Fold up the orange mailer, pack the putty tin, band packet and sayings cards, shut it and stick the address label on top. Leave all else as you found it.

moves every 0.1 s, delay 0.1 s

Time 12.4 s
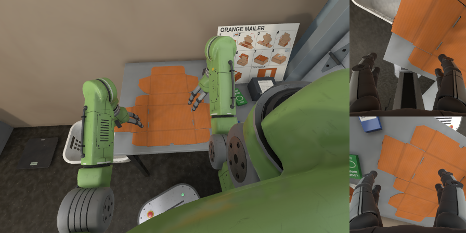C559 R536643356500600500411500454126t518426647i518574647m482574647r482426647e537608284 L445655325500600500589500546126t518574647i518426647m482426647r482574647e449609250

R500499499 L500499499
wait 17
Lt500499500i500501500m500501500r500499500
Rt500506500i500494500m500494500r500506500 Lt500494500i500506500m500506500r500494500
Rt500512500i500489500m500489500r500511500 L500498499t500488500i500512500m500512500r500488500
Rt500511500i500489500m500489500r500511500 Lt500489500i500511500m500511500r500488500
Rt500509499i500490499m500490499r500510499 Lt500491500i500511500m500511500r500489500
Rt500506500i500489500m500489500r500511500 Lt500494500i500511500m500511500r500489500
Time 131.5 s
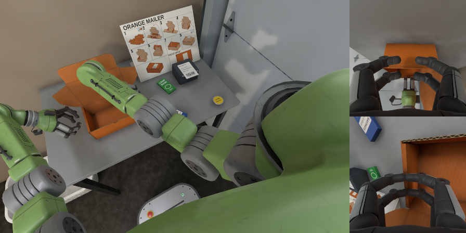C559 R451659368537591520419542459000t518490628i518503627m482506629r482492628e487597308 L393657335557576529454500589026t518521631i518479630m482479630r482521630e411613262

R502491498t500488503i500519503m500516502r500486503
R506482498500501500500t500487502i500516502m500515501r500485502
R521479500501507503500t500493500r500490501e514499499
R540484502501515505500t500498500i500504500m500504500r500496500e526506500
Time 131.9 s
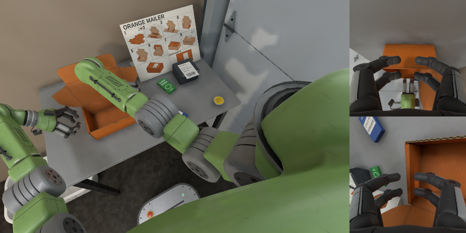C560 R454654366537591518417541462028t518477631i518521630m482522630r482478630e491596305 L393657334557576529455500589026t518521631i518479630m482479630r482521630e412613261

R553492505502521506500e534507499 Le499498501
R559498507502524506500
R562501507502525506500
R562501507501525507500
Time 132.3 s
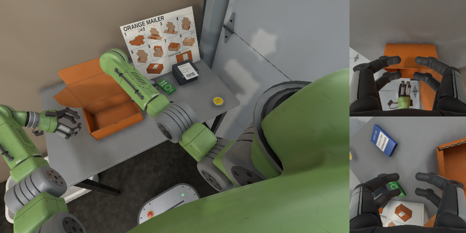C559 R473654369533594511407534488030t518477631i518523630m482523630r482477630e502600304 L393659335558576529455500589026t518521631i518479630m482479630r482521630e411614261

R562501506502525507500
R562500506502525507500
R562500505502525507500
R562500506502525507500
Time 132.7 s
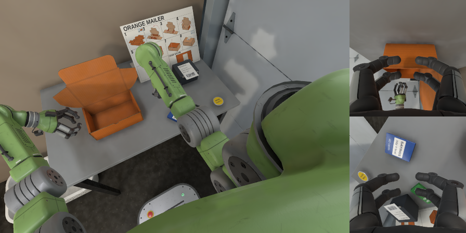C559 R501654371524597503406522526030t518477631i518523630m482523630r482477630e521602300 L393659335557576529455500589026t518521631i518479630m482479630r482521630e411614261

R562501506502525506500e526508499
R561501506502524506500e524509500
R561501505502524506500e523510501 Le499501501
R560499506502524507500e523507503 Le499497501
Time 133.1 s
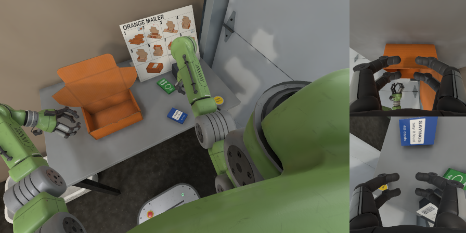C560 R526653373514599499419512558030t518477631i518523630m482523630r482477630e532604299 L393657335557577529454500589026t518521631i518479630m482479630r482521630e411614261

R561500505502524507500e523504505
R561500505502524507500e523499506
R561501505502525506500e523498507
R557500505502523506500e522498508
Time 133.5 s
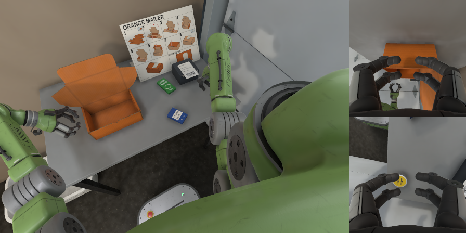C559 R551653376503600499444503583030t518477631i518523630m482523630r482477630e541604301 L393657335557576529454500589026t518521631i518479630m482479630r482521630e411613261

R536499502502514503500
R514499500
hold
R499499499500500500500
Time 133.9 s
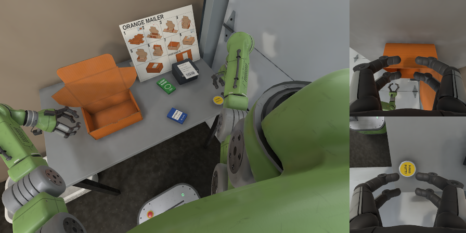C560 R560653376500600500455500589030t518477631i518523630m482523630r482477630e545604302 L393657335557577529454500589026t518521631i518479630m482479630r482521630e410613261

R499499499500500500500
hold
hold
hold
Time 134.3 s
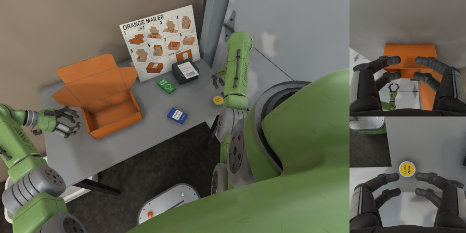C560 R560653376500600500455500589030t518477631i518523630m482523630r482477630e545604302 L393657335557577529454500589026t518521631i518479630m482479630r482521630e411613261

hold
R499500499
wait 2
R500499498
hold
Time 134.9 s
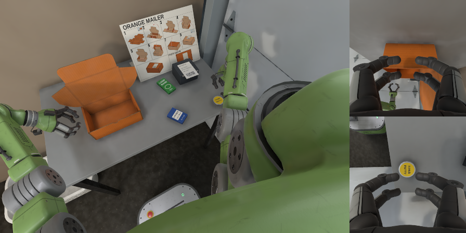C560 R560653377500600500455500589030t518477631i518523630m482523630r482477630e545604302 L393657335557577529454500589026t518521631i518479630m482479630r482521630e411613261

R500499499t500498502i500502503m500502503r500498503
Rt500488510i500513511m500513511r500488511
Rt500473516i500531517m500531517r500469517
Rt500460513i500539513m500539513r500462513
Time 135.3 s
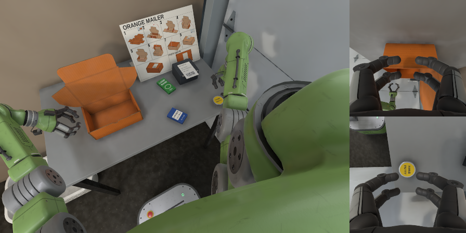C560 R560653377500600500455500589037t518473635i518527635m482527635r482473635e545604302 L393657335557577529454500589026t518521631i518479630m482479630r482521630e411613261

Rt500464506i500533506m500533506r500467506
Rt500476499i500523499m500522499r500477499
hold
Ri500505499m500505499r500495499
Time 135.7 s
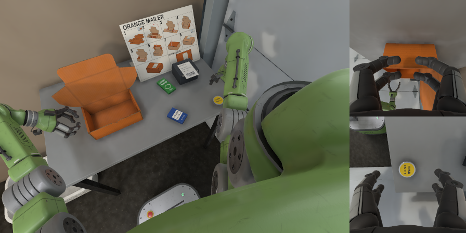C560 R560653376500600500455500589124t518429648i518569648m482569648r482431648e545604302 L393657335557577529454500589026t518521631i518479630m482479630r482521630e411613261

hold
Re500500501 Le500499501
R500495499e499495500 L500495499e500495501
R500487499e499488500 L500487499e500489501
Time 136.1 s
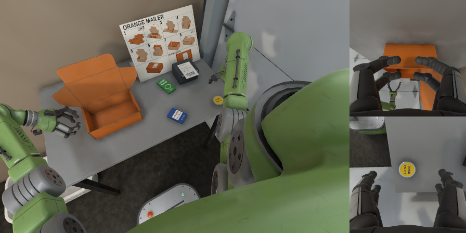C560 R560653376500600500455500589126t518426646i518574647m482574646r482426647e545603302 L393657335557577529454500589026t518521631i518479630m482479630r482521630e411613261

R500479499e500483501 L500479499e499484501
R500478498e500482502 L501478499e499482501
R500481499e500483501 L501481499e499482501
R500488499e499486500 L501488499e500484501
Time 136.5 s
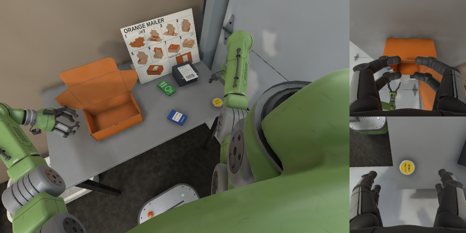C560 R560652376500600500455500589126t518426646i518574647m482574647r482426647e545603302 L393655335557577529454500589026t518521631i518479630m482479630r482521630e411613261

Re499492500 L500495499e500491500
hold
hold
hold
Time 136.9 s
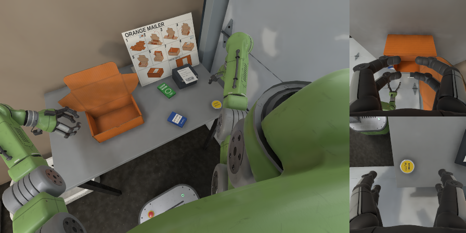C559 R559653376500600500455500589126t518426646i518574647m482574647r482426647e545604302 L393657335557577529454500589026t518521631i518479630m482479630r482521630e411613261

hold
R501518498t500507500i500494500m500494500r500506500
R502537498t500513500i500489500m500489500r500511500
R501547498500499500500t500513500i500489500m500488500r500511500
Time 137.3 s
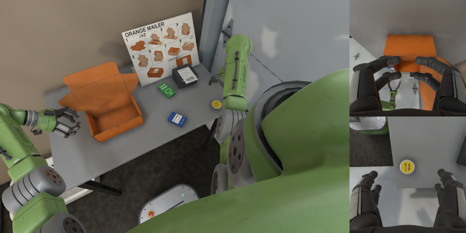C559 R560658376500600500455500589124t518430646i518570647m482570647r482430647e545605302 L393657335557577529454500589026t518521631i518479630m482479630r482521630e411613261

R501545499t500509500i500489499m500489499r500511499
R501542498t500506501i500489500m500489500r500511500
R501537498t500504500i500489500m500488500r500511500
R500528499t500504500i500488500m500488500r500512500
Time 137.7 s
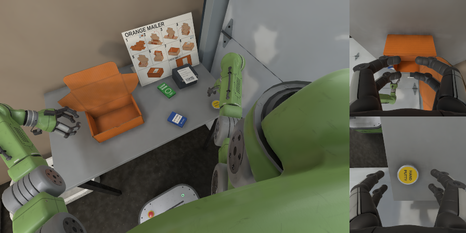C560 R560678376500600499454501589095t518443647i518554647m482553647r482446647e545615300 L393657335557577529454500589026t518521631i518479630m482479630r482521630e411613261

R500519499t500506500i500489500m500490500r500511500
R500510499t500508500i500496500m500495500r500505500
Rt500509500i500496500m500497500r500504500
Rt500502500i500499500r500501500
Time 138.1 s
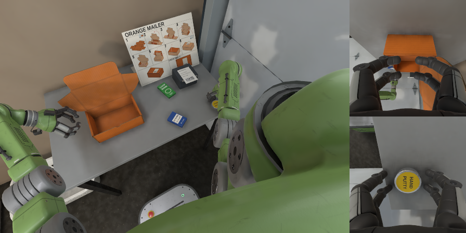C560 R560683376500600500454500589079t518450647i518545647m482545647r482455647e545617300 L393657335557577529454500589026t518521631i518479630m482479630r482521630e411613261

Rt500505500i500484499m500484499r500516499
Rt501500500i500499500m500499500r500501500
Rt500504500i500497500m500498500r500502500
Rt500504500i500496500m500497500r500503500
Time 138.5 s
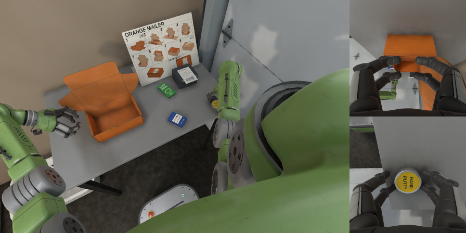C560 R560683376500600500454500589069t519455647i518539647m482539647r482461647e545617300 L393657335557577529454500589026t518521631i518479630m482479630r482521630e411613261

Ri500495500m500495500r500505500
Rt500505500i500495500m500495500r500505500
Rt500505500i500495500m500495500r500505500
Rt500505500i500495500m500495500r500505500
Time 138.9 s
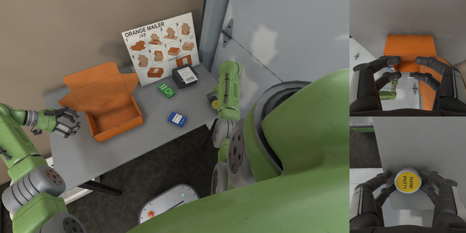C560 R560683376500600500454500589058t518460647i518534647m482534647r482466647e545617300 L393657335557577529454500589026t518521631i518479630m482479630r482521630e411613261

Rt500505500i500495500m500495500r500505500
Rt500505500i500495500m500495500r500505500
Rt500505500i500499500m500495500r500501500
Rt500505500m500501500
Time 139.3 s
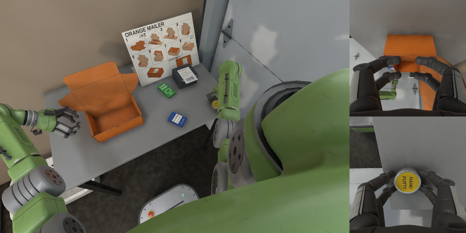C560 R560683376500600500454500589047t518466647i518530647m482529647r482470647e545617300 L393657335557577529454500589026t518521631i518479630m482479630r482521630e411613261

Rt500506500m500501500
Rt500502500
Rt500507498i500487497m500486497r500512497
Rt500512497i500479494m500478494r500520495
